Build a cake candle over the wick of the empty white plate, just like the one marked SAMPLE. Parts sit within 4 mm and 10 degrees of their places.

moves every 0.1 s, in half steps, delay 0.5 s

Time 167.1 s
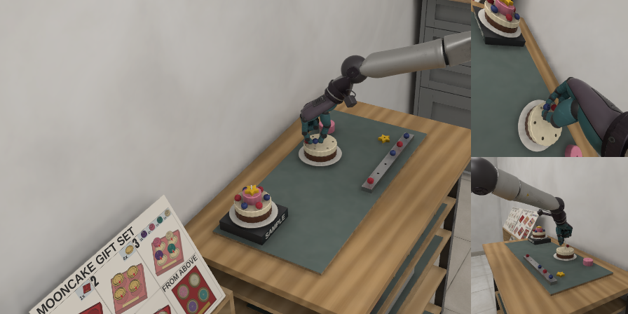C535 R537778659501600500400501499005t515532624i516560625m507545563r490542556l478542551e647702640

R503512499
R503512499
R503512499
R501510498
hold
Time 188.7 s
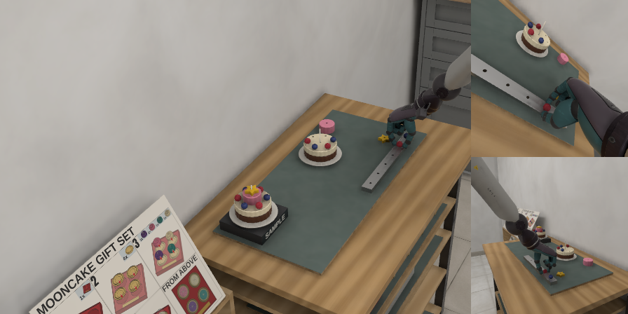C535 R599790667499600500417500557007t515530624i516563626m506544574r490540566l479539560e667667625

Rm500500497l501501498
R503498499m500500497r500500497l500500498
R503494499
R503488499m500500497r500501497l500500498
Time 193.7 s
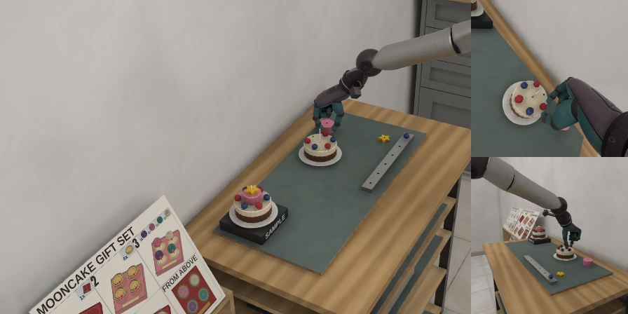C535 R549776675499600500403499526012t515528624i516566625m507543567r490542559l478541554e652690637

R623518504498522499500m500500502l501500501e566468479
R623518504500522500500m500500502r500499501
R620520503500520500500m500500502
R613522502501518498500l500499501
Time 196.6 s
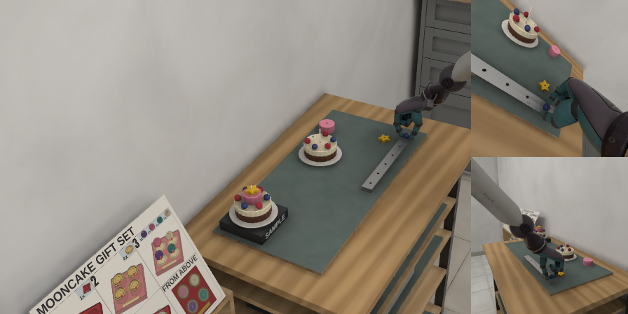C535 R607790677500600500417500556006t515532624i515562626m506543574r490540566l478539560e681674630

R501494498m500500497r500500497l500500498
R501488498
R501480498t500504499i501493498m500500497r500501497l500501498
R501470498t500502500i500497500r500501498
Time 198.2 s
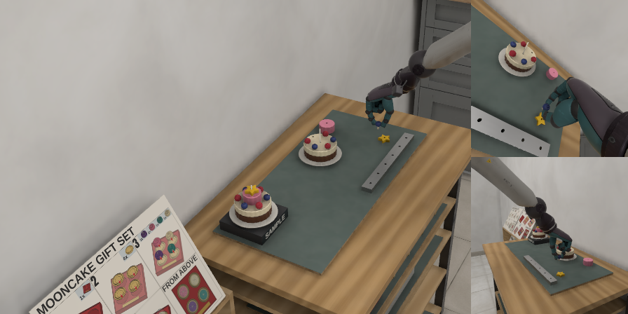C535 R582777677500600500417500556005t515532624i516561626m507544567r490541560l479541554e666668627

R384504494
R416526494
R449538497
R481532499t500505499i500495499l500499501
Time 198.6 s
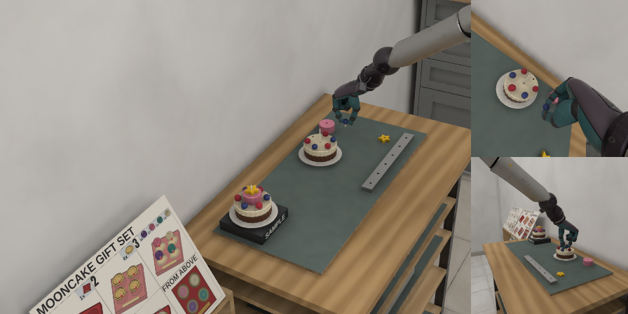C535 R558773676500600500417501556005t515532624i516561626m507544567r490541560l479541554e649671626

hold
hold
hold
hold
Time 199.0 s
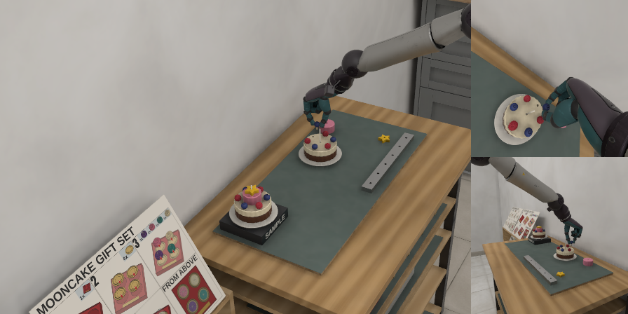C535 R539774675501600500417501556005t515532624i516561626m507544567r490541560l479541554e634679626

hold
Rt501503499i501496499m500500501r500500501
Ri500497499m500500502
Rt500502499i500498499r500500502l500500501
Rm500500502
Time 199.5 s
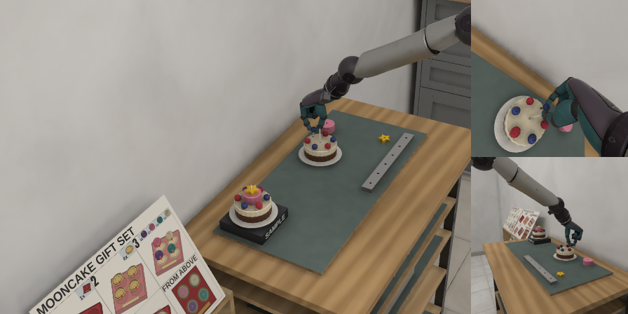C535 R538777675500600500417500556005t515532624i515561626m507544567r490541560l479540555e631682626

Rt500505499i501496499
Rm499500500
Rr500500499
Ri500495499m500500499l501500499
R500500500
R500504500
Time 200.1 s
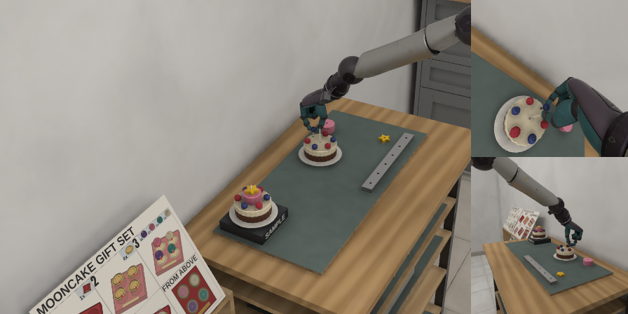C535 R538777675500600500417500556005t515532624i515561625m507544569r490541562l478540556e631682626

R500508500
R502512501
R503512499
R503512499
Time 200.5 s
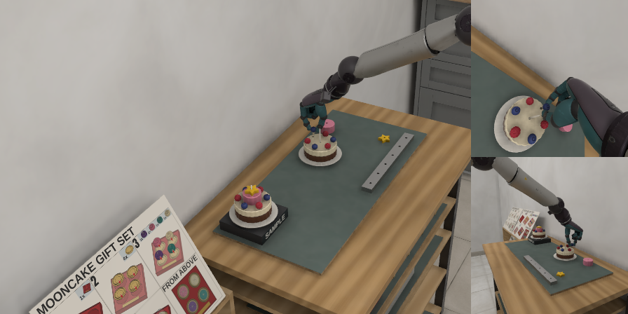C535 R538777675500600500417500556005t515532624i516561626m506544569r490541561l479540556e631682626

R501510498t501504499i501496499
R501510498t500503499
hold
R503502499i500497499l500500501
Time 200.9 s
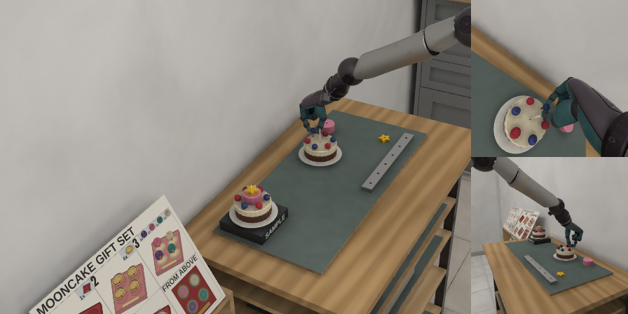C535 R538779676500600500417500556005t515532624i515561626m507544569r490541561l479540555e630683626

Rt500505499i500496499
Rt501505499
Rl500500499
Rt500503499i500497499
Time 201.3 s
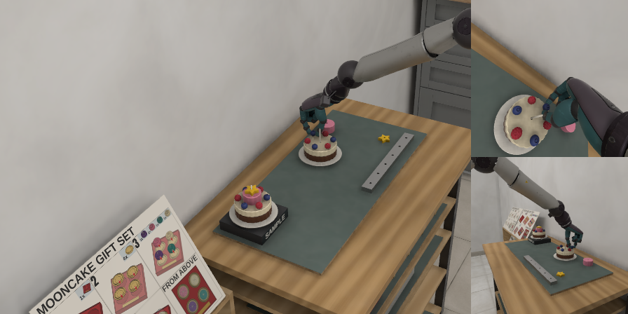C535 R537781676500600500417500556005t515532624i516561626m507544569r490541561l479540555e630685626

Rt499500500i500499500l501500500
R503496499t500498500i500502500l500500501
R503492499t500496500i500504500
R503488499t500494500i499507500m500500501r500500501
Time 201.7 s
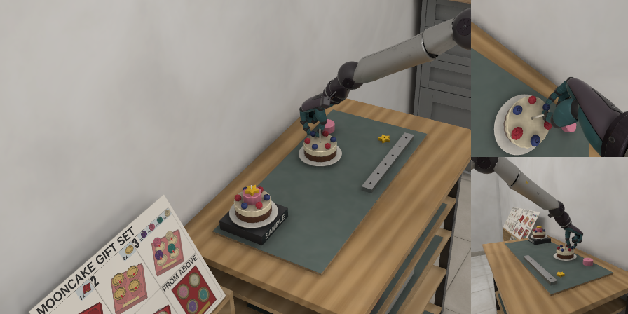C535 R538782676500600500417500556005t515532624i515561626m507544569r490541561l479540556e630685626

R501482498t500496500i499505500m500500502r500500502l500500502
R504476506t500493500i500508499m500499503r500499503
R514462523499506502500t500484500i500516499m500499503r500499503
R527462550499516502500m500500502r500500502l500500502
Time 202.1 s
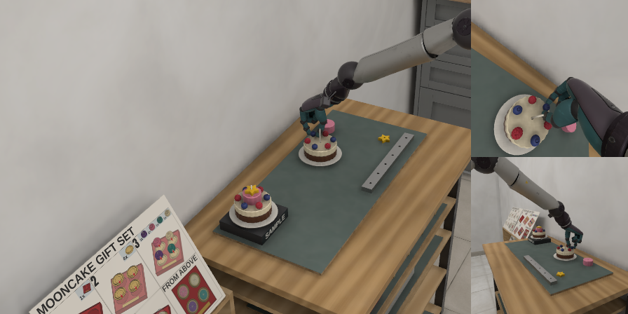C535 R538782676500600500417500556006t515531624i515562626m507544569r490541561l479540555e630685626

R544484578500526500500m499501502r500500502
R554514597500534500500
R555536604500536500500l501499501e498546521
R549544593502532501500m500500501
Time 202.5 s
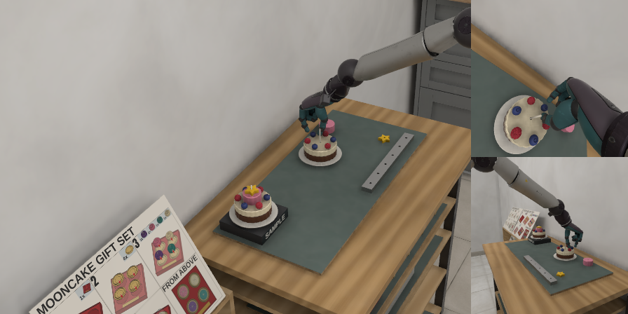C535 R538779676500600500417500556015t515525624i515568626m507543571r490541563l478540557e630684626

R537548564502522501500
R521544534502512501500
R510528513
hold
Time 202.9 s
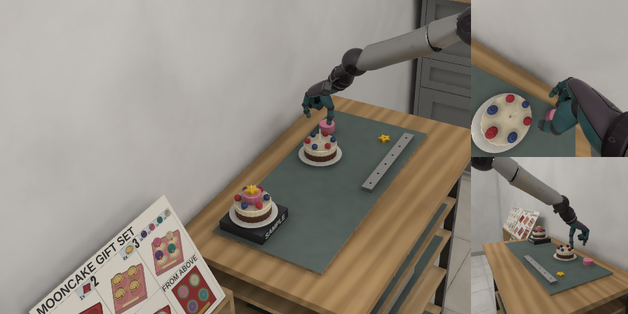C535 R544776687500600500425500567037t515511624i515583625m506544573r490540566l478540559e632684627

hold
hold
hold
R501504498500502500500
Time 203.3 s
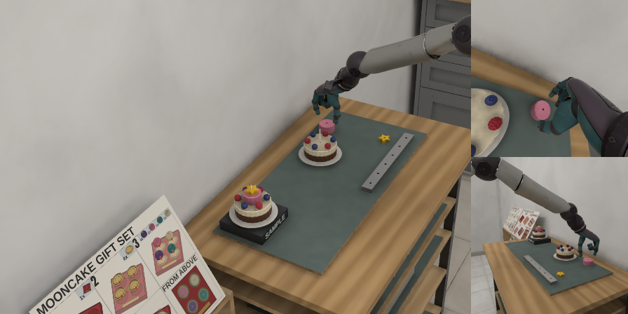C535 R550784700499600500436500577038t515510624i515583625m506544574r490540566l479539560e631692630

R503512499499504497500
R503520499
R501522498
R501516498
Rt500506500i500493500
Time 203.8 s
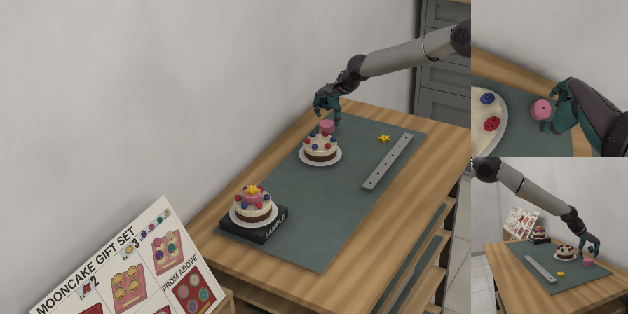C535 R551786701499600500437499578038t515510624i515583625m506544574r491540566l479539560e631692630

R503502499t500502500i500498500
R503502499t501506500i501494500m500500499r500500499l500500499
Rt500504500i500495500m501500500r499500500l500501500
Rm501500500l500501500
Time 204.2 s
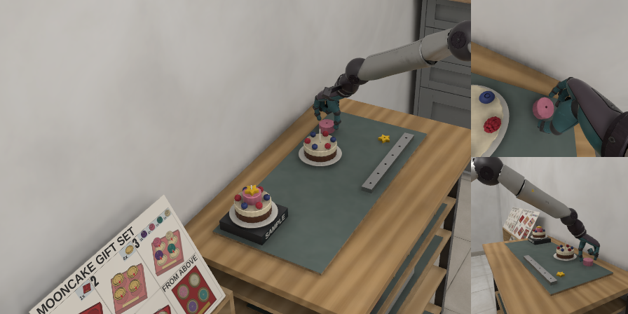C535 R551790701501600500438501579038t515510624i515583625m506544574r491540566l479539560e629695630

Rt500499500i500501500
Rt501504500i501497500m499500500
Rt501508499i501492499m499500497r500500497l500500498
Rt501511499i501489499
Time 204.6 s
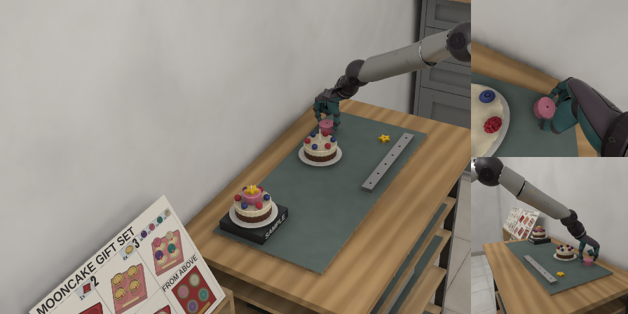C535 R551790701501600500438501579030t515515624i515578625m506544574r490540566l479539559e629695630

Rm500500497l501500497
Rt500512498i501488498m500500497r500500497
R503496499m500500497l501501498
R503492499m500500497r500500497l500500498
R503486499t501512498m500500497r500500497l500500498
R501476496
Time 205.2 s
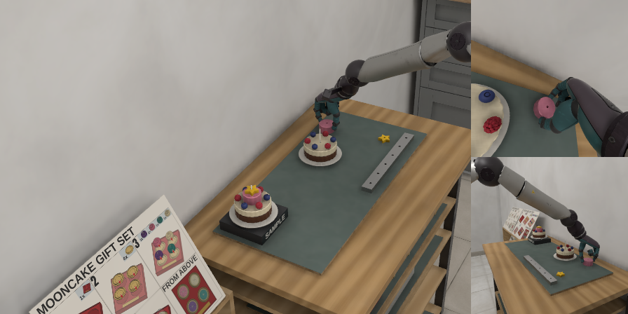C535 R551790701501600500438501579027t515517624i515575625m506544572r490540564l478540558e629695630

R498454488500498500500m500500497r500501497l500501498
R493432474501492503500
R487416447501484503500m501501497l500501498
R481416419500476500500
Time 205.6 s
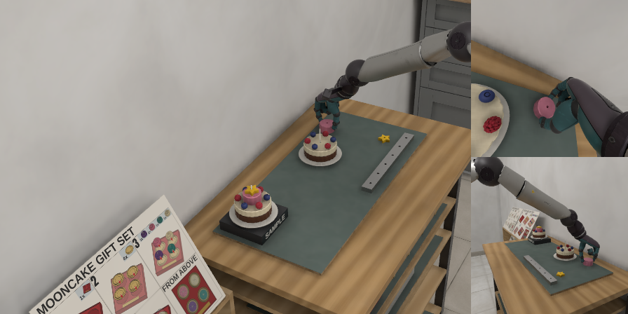C535 R551790701501600500438501579026t515518624i515575625m506544568r490540561l479540555e629695630

R475418400500470500500r500501499l500501498
R472420392500468500500
R474422393500468500500
R474428397498470499500r500502499e531452482
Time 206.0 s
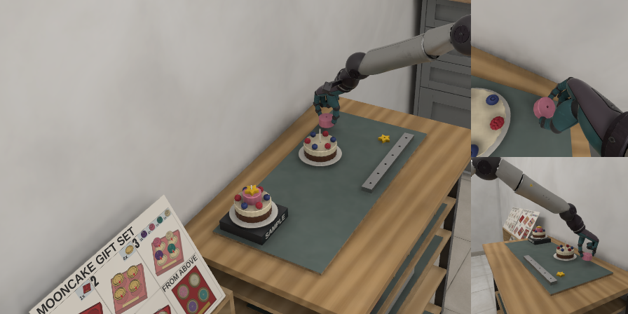C535 R550782698500600500436500577026t515518624i515575625m506544565r490541558l478541553e630690629

R480458416498474499500e523474492
R487488441497482501500
R494506467
R499504487499496502500
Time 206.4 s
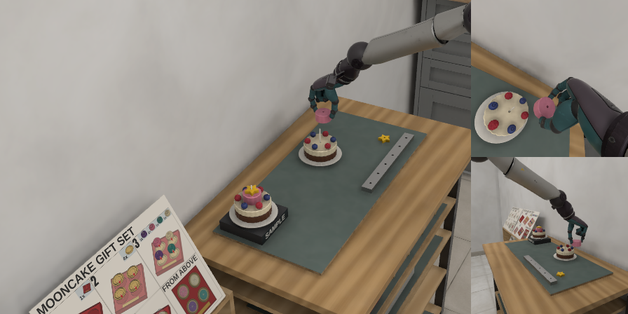C535 R545768681500600501424499565027t515518624i515575625m507545563r490542556l478542551e635677624

hold
hold
hold
R502512501498500499500
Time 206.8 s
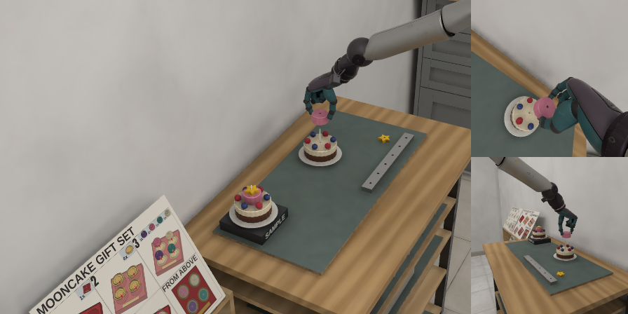C535 R542762668500600500416500553027t515518624i515575625m507545563r490543556l478542551e638670621

R501524503499500497500
R501530503
R502526501
R503524499
R501530496
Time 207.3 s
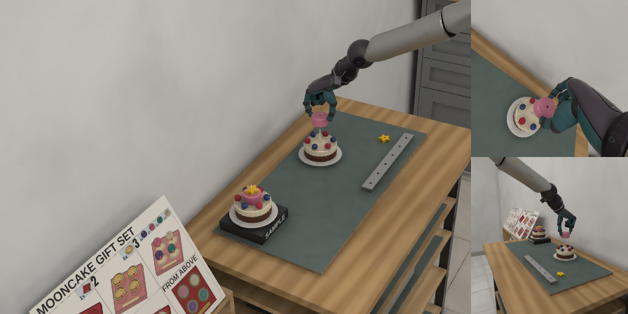C535 R542762667499600500415499553027t515518624i515575625m507545563r490543556l478542551e639670621

R501544498
R501554498
R503550499
R503536499
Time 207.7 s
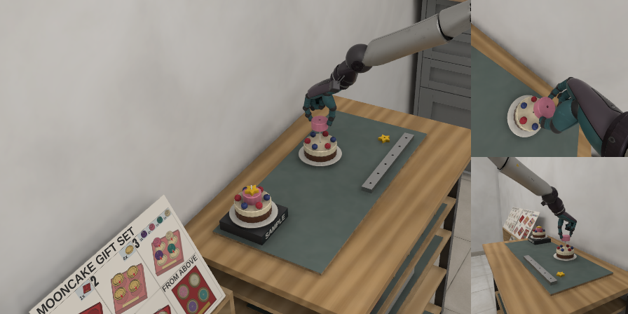C535 R542766668500600500415501553027t515518624i515575625m507545563r490543556l478542551e637672622

R503520499
hold
hold
hold
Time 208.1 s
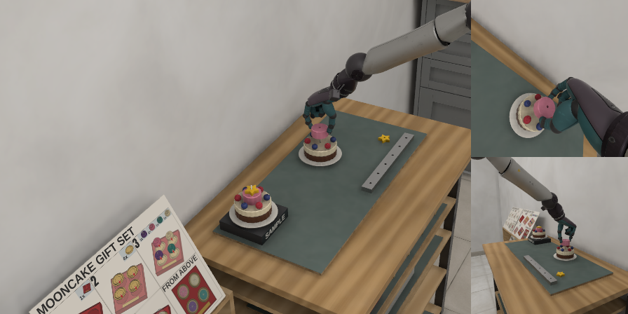C535 R542774667501600499415501553027t515518624i515575625m507545563r490543556l478542551e635675623

Rt500509499i501491499
R503496499t500503500i500497500
R503494499t500499500i500501500
R503490499t500497500i500503500
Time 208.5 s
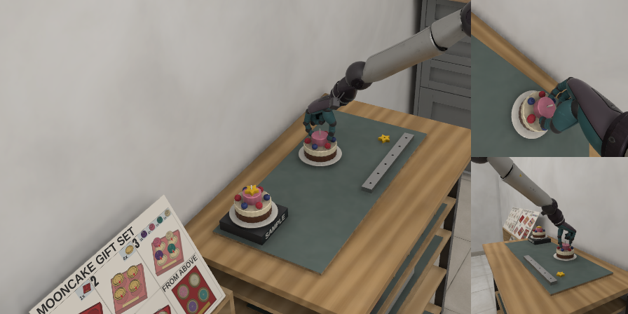C535 R541779667500600499415501553027t515518624i515575625m507545563r490543556l478542551e633677624

R503484499t500495500i500505500
R506478500t500503500i500498500m499499511r500497510l501497509
R523466507502498501500t501509499i501492499m499499510r500497509l501497508
R546460514t501514498i501487498m500500505r500499505l501499504
R581478524500496500500t500504500i500495500m500500503r500500503l500500503
R607506530500494500500t500499501i500501501l500500502
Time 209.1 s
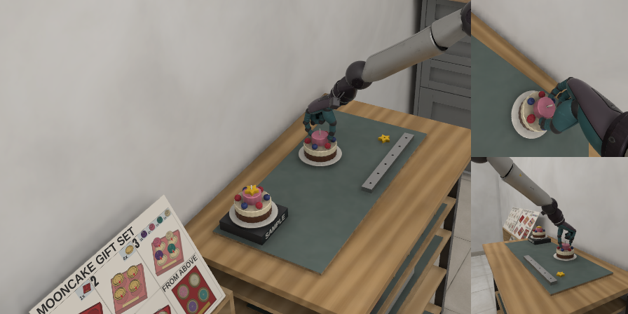C535 R542778667501600500415501553031t515515624i515578625m507545563r490543556l478542551e633677624

R624530535500494500500t500502500i500498500m500500501r500500501l500500501
R628536536499494502500t499500500i500499500m500500501r500500501l501500500
R630536537499494502500t500505499i500494499m500500499r500500499l501500499e617530540
R628536536499494502500t499498501i499502501m500500501r500500501l500500501
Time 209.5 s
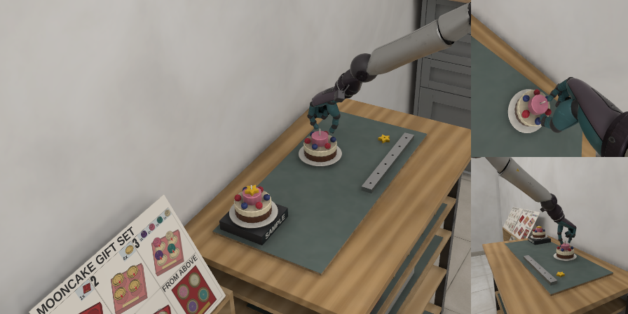C535 R546772669500600501414500552017t516524623i516569624m506544571r490541564l479540557e637674624

R623538536500494500500t500498501
R614542533500494500500
R584548523i500501500
R551550512500496500500
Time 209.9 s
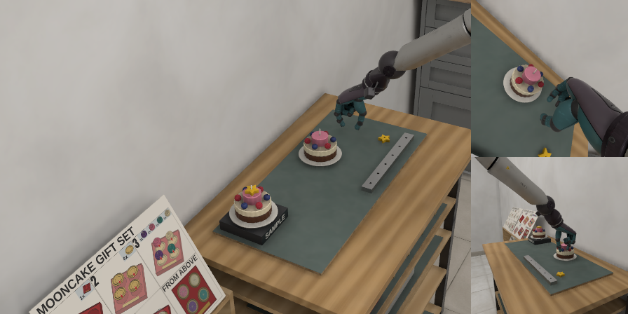C535 R570778676500600500412500548016t515524624i516568625m506543573r490540566l479539559e658674630

R522536504
hold
hold
hold
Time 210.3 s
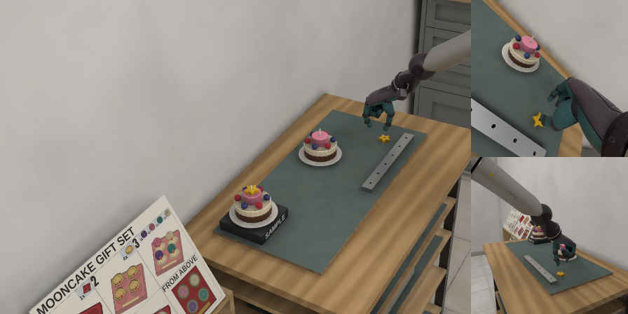C535 R588784681500600501411500546019t515523625i515571626m506543574r490540566l478539560e673679634

hold
hold
R499500497
hold
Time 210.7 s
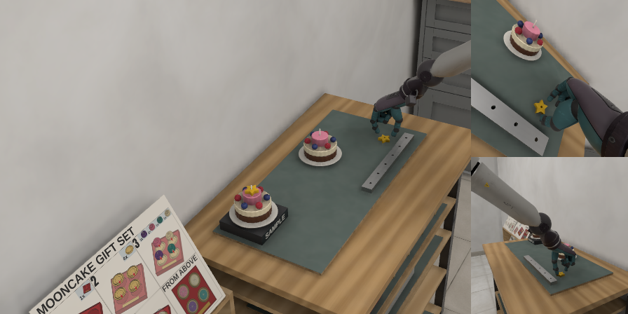C535 R592790683500600501410499544019t515522625i515571626m506543574r490541566l478539560e679685636

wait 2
R500502496
R500508496498502499500
R500514496
R501516498
R501512498
R501506498t500507500i500494500
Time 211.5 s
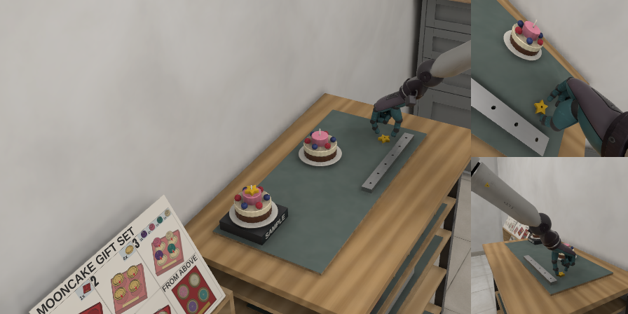C535 R592790682500600501410500544019t515522625i515571626m506543574r490541566l478539560e679685636

R501502498
Rt500506500i500494500
R501500498t500506500i500494500
Rt500502499i500497499
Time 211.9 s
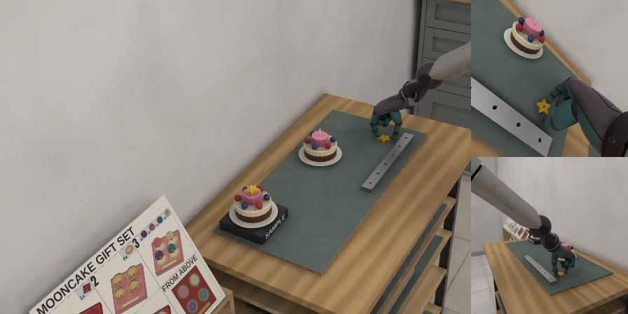C535 R592792682500600499411500545019t515522625i515571626m506543574r490541566l478539560e678686637

Rt501506498i501493498m500500499r500500499l501500499
Rt501510497i502489497m500500497r500500497l501500497
Rt501511497
Ri501491497m500500497r500500497l501500497
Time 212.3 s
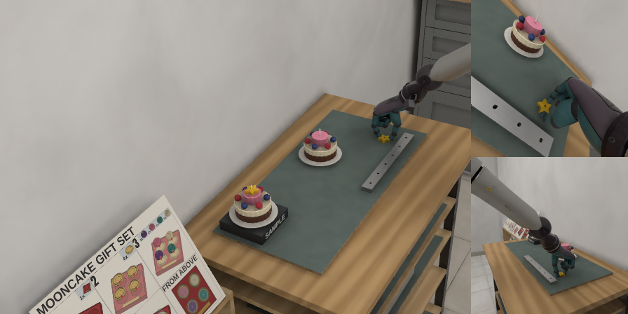C535 R592793682500600500411500545010t515529625i515565626m506543574r490541566l478539560e677686637

Rm500500497r500500497l500500497
Rm500500497
R501496498m500500497r500500497l500500498
R501492498m500500497r500500497l500501498
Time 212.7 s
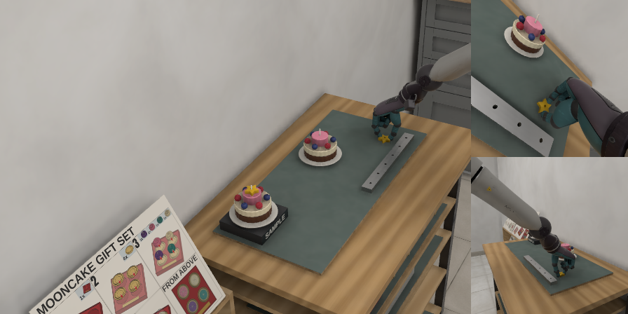C535 R592793682500600500411500545007t515531624i516562625m507543572r490540564l479539558e677686637

R501486498
R497480497m500500497r500501497l500501498
R478464491500494500500
R452448485500486500500
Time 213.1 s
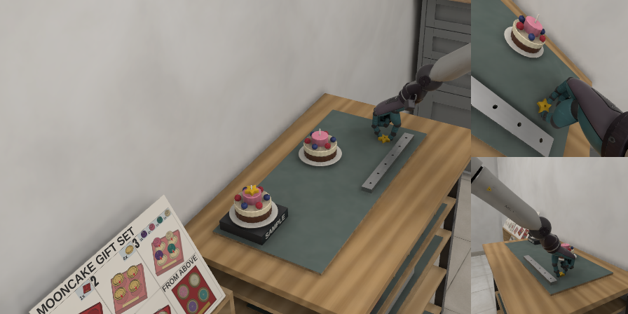C535 R592793682500600500411500545007t515531624i515562625m507544569r490540561l479539555e677686637

R423436478500476500500m500501498r499501499l500501499
R402432471500468500500
R390432469500464500500e460526514
R384434467499464502500t500506499i501494499r500501499e449530514
